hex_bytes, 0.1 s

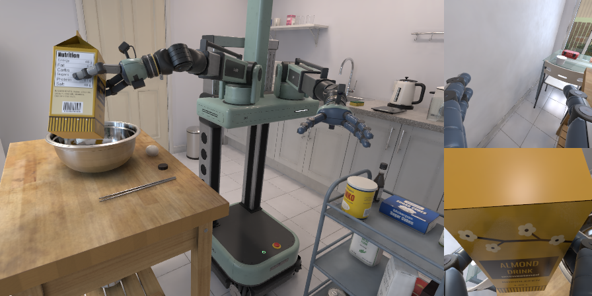R -334 97 667, -90 29 -33, -16 48 86, 88, tips 0 -53 146, 12 52 147, -12 52 147. L 278 178 598, -35 23 -91, -93 0 35, 126, tips 0 75 146, 12 -74 146, -12 -74 147. Camera 386, 2 36 93, 100 -5 0

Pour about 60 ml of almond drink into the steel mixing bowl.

7C183B8328007FF8A96C2800800800800800800800800800800800800800800800000800800800800800800800800800
